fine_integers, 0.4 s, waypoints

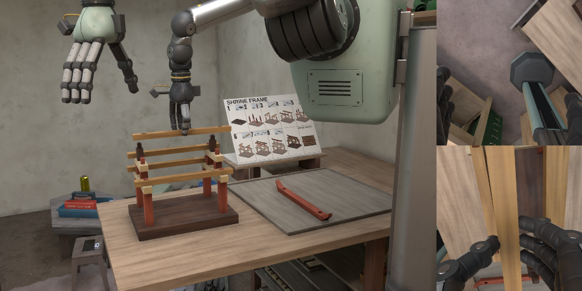R 568 -136 310, 2 -1 -100, 72 -69 2, 18, tips 0 -19 144, 23 17 146, 0 17 146, -23 18 146. L 430 318 485, 0 0 -100, 0 -100 0, 126, tips 0 76 145, 23 -74 147, 0 -74 147, -23 -74 147. Base. Camera -117 880 559, 47 -85 -24, -88 -48 -3
56844,-13619,31039,28711,12304,188,1844,0,-1872,14399,2303,1730,14643,0,1742,14611,-2303,1754,14614,42952,31763,48478,31406,7,-34,12610,0,7574,14486,2303,-7409,14653,0,-7409,14653,-2303,-7409,14653,0,0,0

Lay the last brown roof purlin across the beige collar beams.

57446,-12289,27136,28507,12732,312,346,0,-67,13601,2303,629,14245,0,744,14237,-2303,667,14220,42929,31722,48495,31418,7,-34,12610,0,7575,14485,2303,-7410,14652,0,-7410,14652,-2303,-7410,14652,-13,7,2
